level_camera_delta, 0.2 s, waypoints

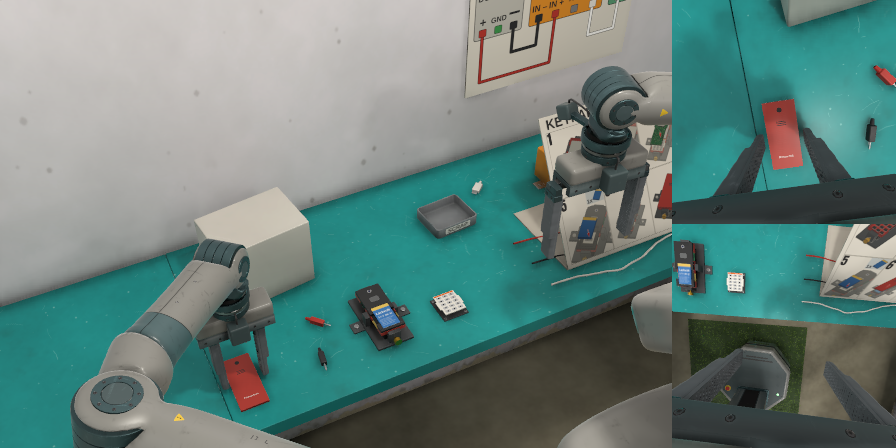R 352 862 945, 0 100 0, 94 0 33, 128. L -223 1071 865, 0 100 0, 92 0 40, 61. Camera 1097, -4 65 76, 100 6 0

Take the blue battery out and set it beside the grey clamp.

R500500500500500500500 L526463512500500500500
